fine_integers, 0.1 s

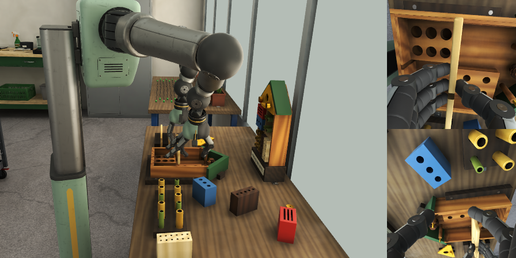R 312 -199 182, 10 30 -95, -94 33 1, 44, tips 0 -32 145, 23 95 135, 0 30 147, -23 95 135. L 327 39 136, -7 2 -100, 96 -27 -7, 3, tips 0 12 144, 23 -9 146, 0 -9 146, -23 -9 146. Base. Camera -92 -1210 659, 34 88 -33, 94 -35 4
31218,-19884,18196,-16605,23451,2725,4377,0,-3161,14453,2303,9548,13523,0,2986,14671,-2303,9547,13524,32734,3908,13587,-24581,-18630,707,323,0,1186,14424,2303,-894,14627,0,-907,14635,-2303,-921,14641,0,0,0

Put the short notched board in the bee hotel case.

31231,-19858,18195,-16609,23460,2712,4417,0,-3169,14452,2303,9949,13162,0,2984,14664,-2303,9949,13162,32657,4011,13094,-24465,-18546,863,0,0,-904,13346,2303,144,14185,0,282,14137,-2303,266,14144,1,-4,-1
